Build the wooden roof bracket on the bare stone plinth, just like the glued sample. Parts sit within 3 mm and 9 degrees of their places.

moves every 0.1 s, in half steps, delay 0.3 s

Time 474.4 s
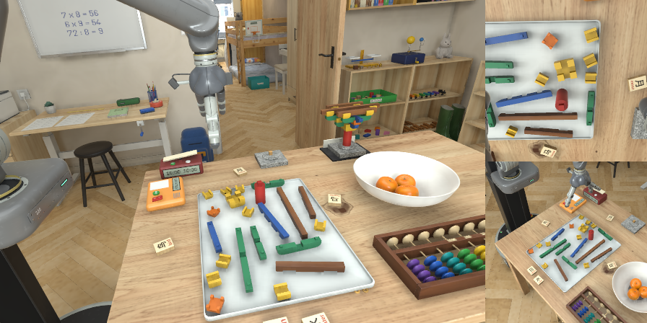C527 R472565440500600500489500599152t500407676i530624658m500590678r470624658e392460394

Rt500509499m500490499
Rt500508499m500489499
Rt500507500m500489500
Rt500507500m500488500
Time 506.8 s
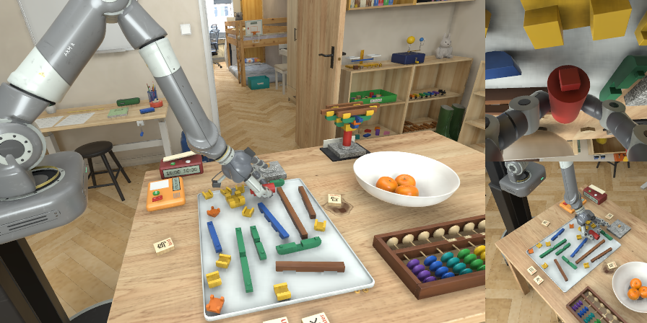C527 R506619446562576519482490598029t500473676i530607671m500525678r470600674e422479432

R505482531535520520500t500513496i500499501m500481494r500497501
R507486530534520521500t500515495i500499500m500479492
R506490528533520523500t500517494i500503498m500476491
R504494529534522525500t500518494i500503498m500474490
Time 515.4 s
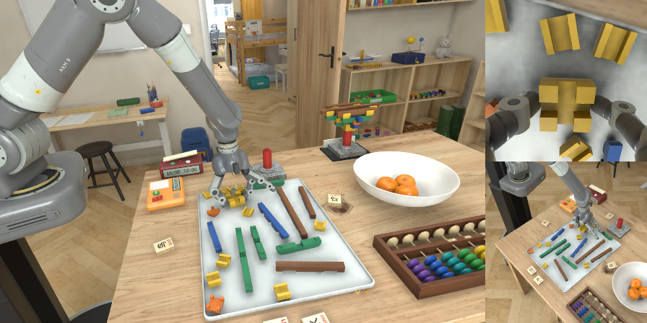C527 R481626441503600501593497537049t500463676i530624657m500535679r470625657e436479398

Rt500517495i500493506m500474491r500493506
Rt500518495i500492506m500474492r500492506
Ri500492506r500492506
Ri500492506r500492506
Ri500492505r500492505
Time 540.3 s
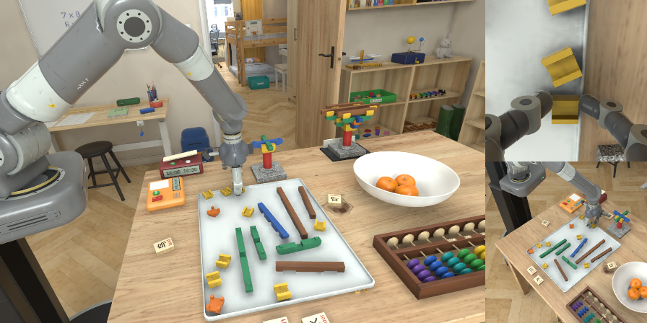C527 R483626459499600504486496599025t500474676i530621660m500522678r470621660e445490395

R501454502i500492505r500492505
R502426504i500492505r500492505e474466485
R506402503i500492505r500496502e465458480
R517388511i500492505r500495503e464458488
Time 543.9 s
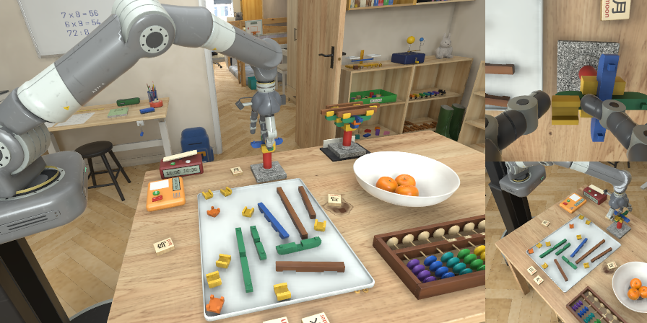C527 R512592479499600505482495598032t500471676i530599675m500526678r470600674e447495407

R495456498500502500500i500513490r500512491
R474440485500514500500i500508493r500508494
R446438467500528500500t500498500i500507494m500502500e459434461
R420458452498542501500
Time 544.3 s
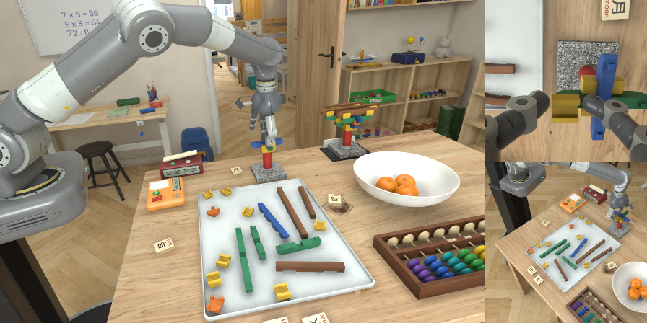C527 R512590479499600505482495598034t500470676i530614666m500528678r470616664e447494407

R405490444498554501500r500501499
R405524446498558501500
R417548451499560503500
R435570460499560503500
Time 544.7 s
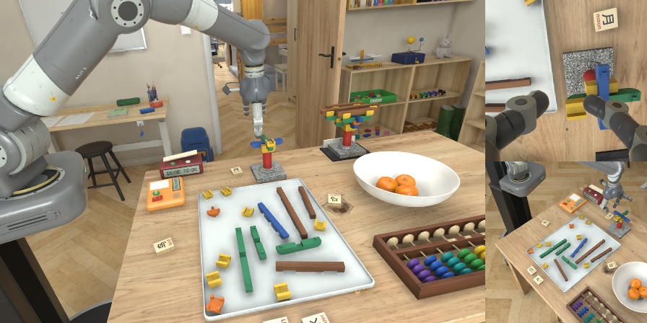C527 R501579473501600505502495600037t500469676i530624657m500529678r470624657e437481400

R450586470501558502500
R458596477501556502500e510510510
R465598480500552500500e521518518
R474590485500540500500
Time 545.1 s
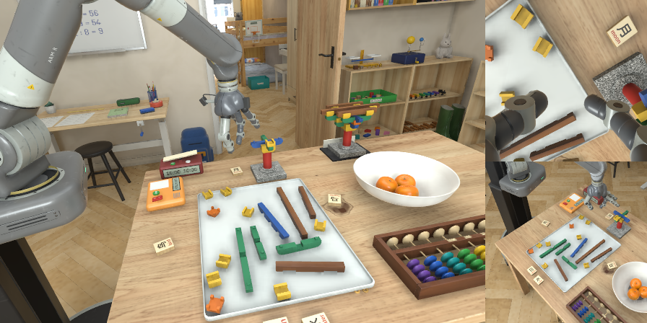C527 R483589462503600503547496588038t500468676i530625657m500530678r470625657e425470395

R481572490500526500500
R487554493500516500500
R495536498502508499500
R497518499
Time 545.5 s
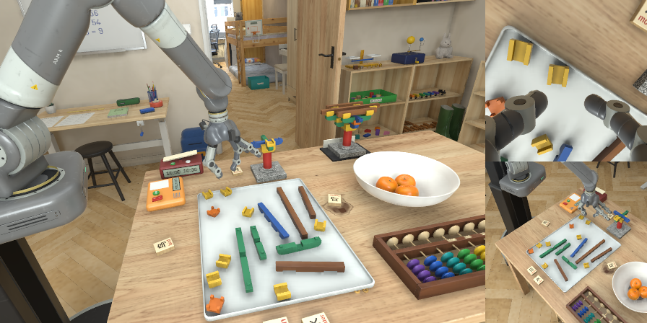C527 R475610458503600502577496564038t500468676i530625657m500530678r470625657e429473399

hold
hold
hold
R502510499
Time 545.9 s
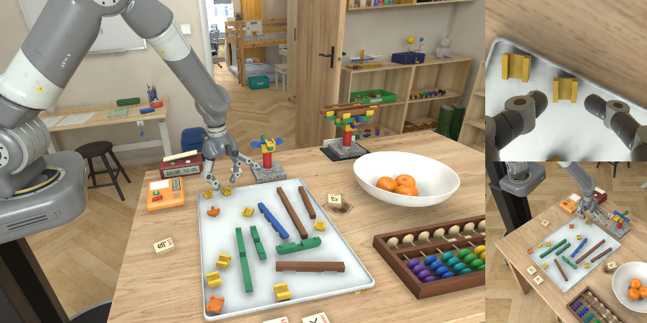C527 R473619457503600503582496558038t500468676i530625657m500530678r470625657e432476402

R501522497
R500528500
R500526500t500505500m500495500
R500520500499498498500t500506500m500494500
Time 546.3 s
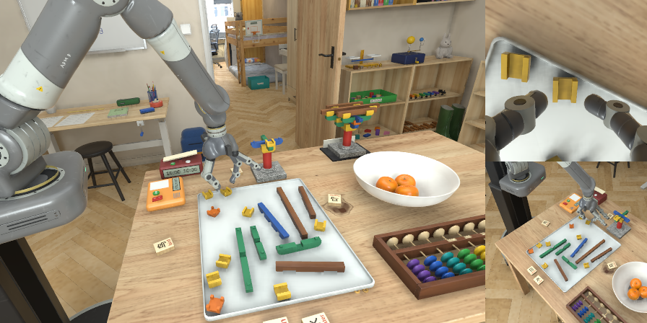C527 R473619457503600503581496558038t500468676i530625657m500530678r470625657e432476402

R500514500
R500508500500500500500t500506500m500494500
Rt500503500m500498500
Rt500507497i500499501m500489496r500497502
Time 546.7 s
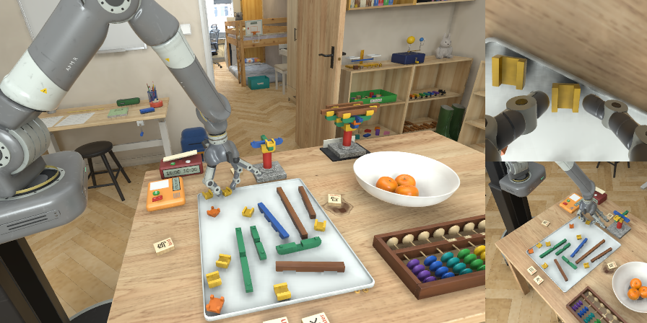C527 R473625456504600502581496558032t500471676i530625657m500527678r470625657e435479404

Rt500513495i500495504m500479492r500493506
Rt500516494i500491508m500475489r500493506
Rr500492506
R500496500t500516494i500492506m500474489r500492506
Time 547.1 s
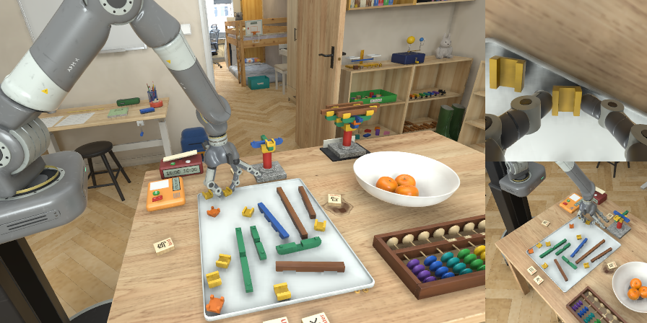C527 R473626456503600502581496558026t500474676i530624657m500524679r470624657e436480404

R500480500t500517494i500492506r500492506
R500458500i500492506m500474489r500492505
R501432502500502500500i500492505r500492505
R506410506500504500500i500496503r500492505
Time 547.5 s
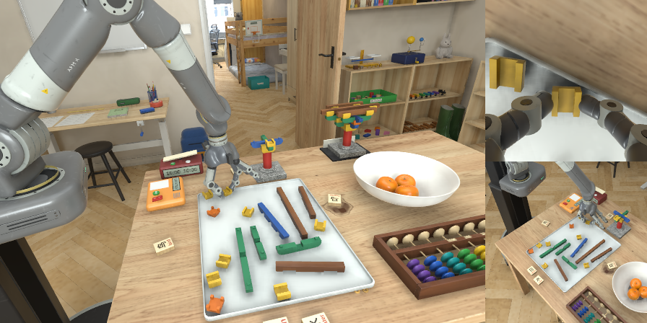C527 R473626456504600502581496558024t500475676i530616665m500522678r470615665e435479404

R515398519500508500500r500492505
R525394534498514501500i500498501r500492504e468474495
R537398548499518503500i500501500
R547406559499520503500
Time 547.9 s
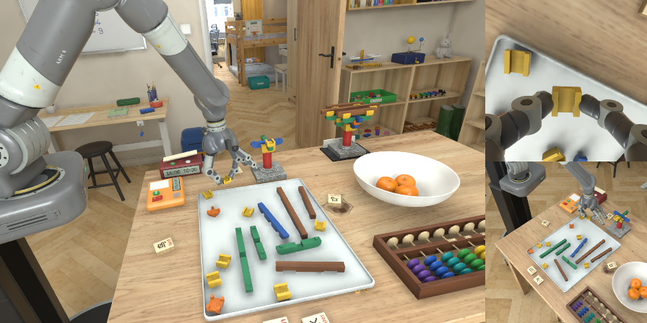C527 R474611457504600502582495557024t500475675i530606671m500522678r470606671e428472401

R555422573500522500500r500496501
R563444584500524500500
R571466591500522500500
R573484595500522500500
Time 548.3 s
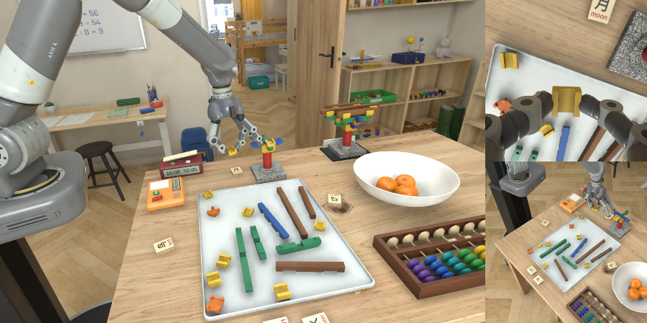C527 R481589467504600502589496546024t500475675i530605673m500522678r470597675e423468402

R570498592500520500500
R563506584499516498500
R553514569501510497500
R540522553501506497500
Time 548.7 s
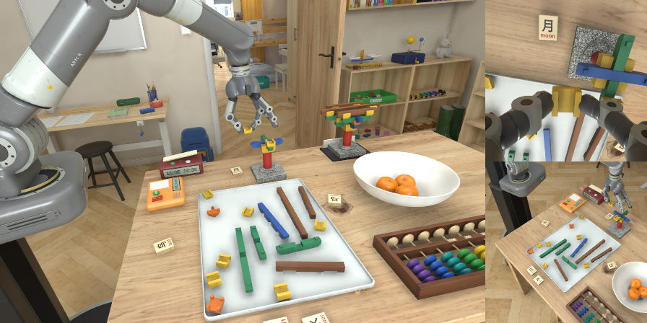C527 R496580486503600501595496530024t500475675i530607671m500522678r470594676e432479416

R526526531501504497500
R515526515
R505514504
hold
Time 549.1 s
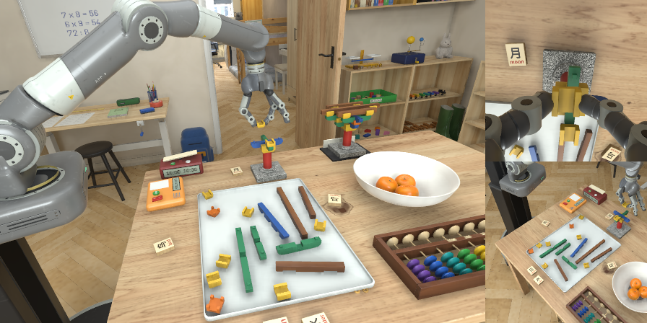C527 R508582502503600500598497521024t500475675i530607671m500522678r470594676e439496431

hold
hold
R500510500499502498500e506504494
R499518498e507506496
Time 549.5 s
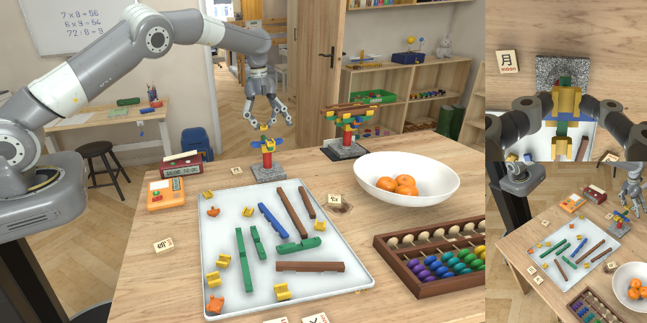C527 R510586504504600500598496520024t500475675i530607671m500522678r470594676e440499433

R501520497
R500516500
R500514500
R500510500
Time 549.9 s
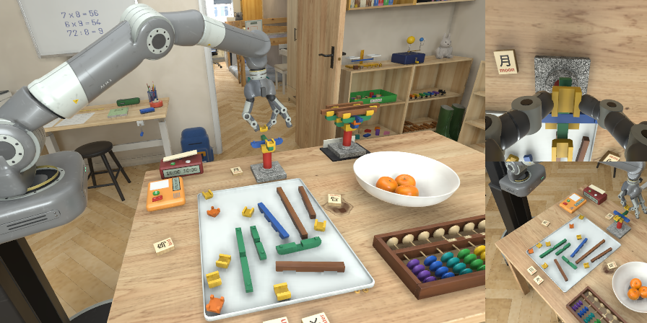C527 R510588503505600500598495519024t500475675i530607671m500522678r470594676e441499432

R500508500
R500506500
R500504500
hold
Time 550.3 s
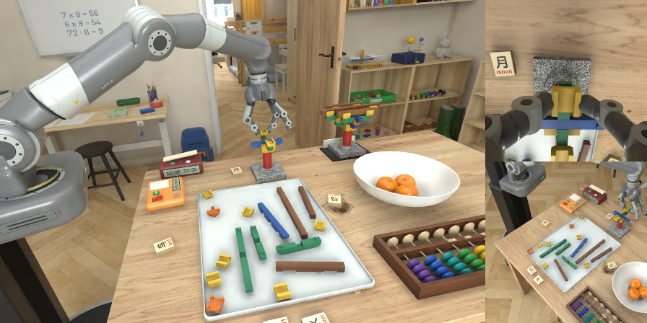C527 R510591504505600500598495520024t500475675i530607671m500522678r470594676e441500433

hold
R499502498t500513496m500480493
R499504498t500504499i500501500m500493498
Rt500499500m500501500
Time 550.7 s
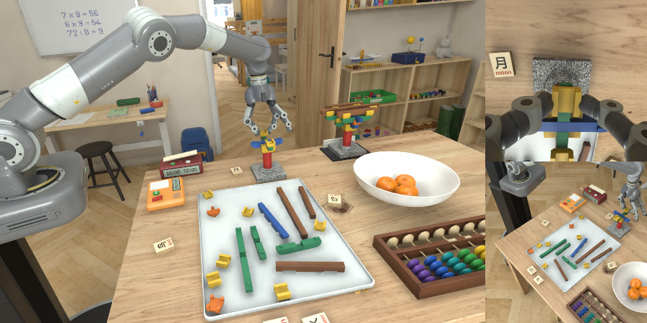C527 R510592504505600500598495520024t500475675i530607671m500522678r470594676e441501433

Rt500498500m500502500
R500500500t500497500i500501500m500503500
Rt500497500
Rt500497500i500502499m500502500r500504498
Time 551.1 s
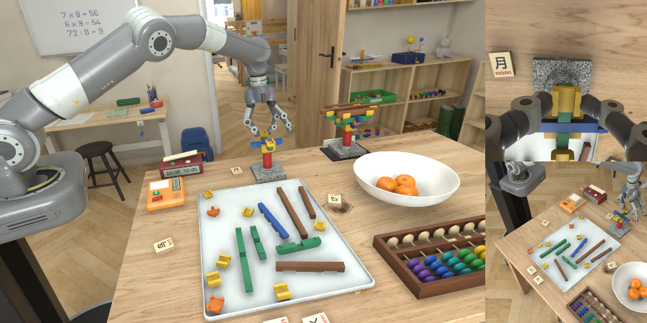C527 R510592503505600500598495520027t500474676i530606671m500524678r470594676e441501432

Ri500506496r500512494
R500496500r500516491
R500480500i500513490m500501500r500521488
R497458495i500510492r500515491
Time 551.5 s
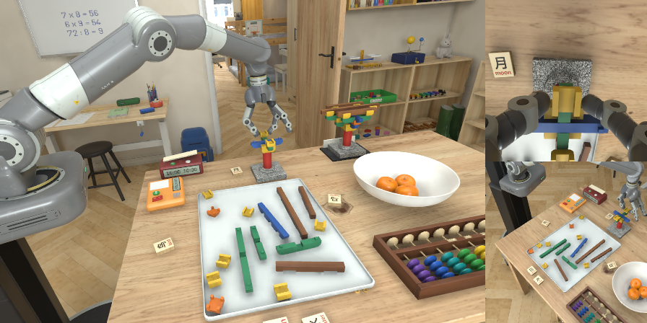C527 R510592503505600500598495520032t500471676i530608671m500527678r470596675e441501432

R484442474500494500500i500509493r500511492
R468440449500488500500i500506495r500508494
R454456427500482500500i500504496
R445478414499478503500t500498500i500503497m500501500
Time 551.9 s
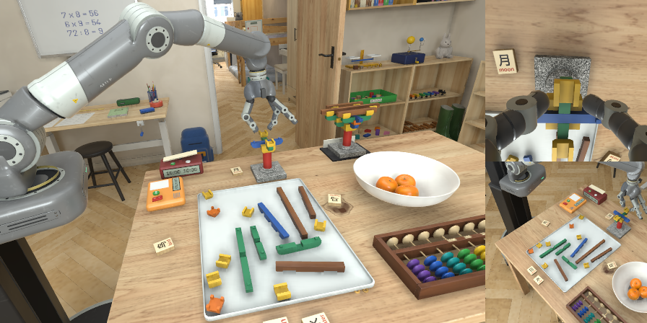C527 R509586502505600500598495520034t500470676i530619662m500528678r470618663e440499432

R440496405499474503500m500502500
R436508398499470503500r500501499e459436415
R434520397499466503500
R435534399499464503500
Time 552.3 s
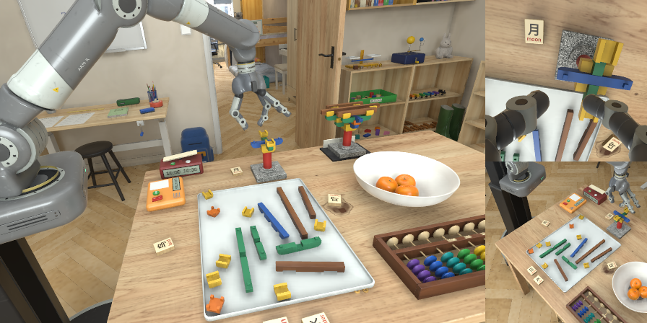C527 R498578486505600501594495535035t500470676i530624658m500528678r470624657e433481418

R437548404499464503500
R441558407499464503500
R443566410499466503500
R447572413499468503500
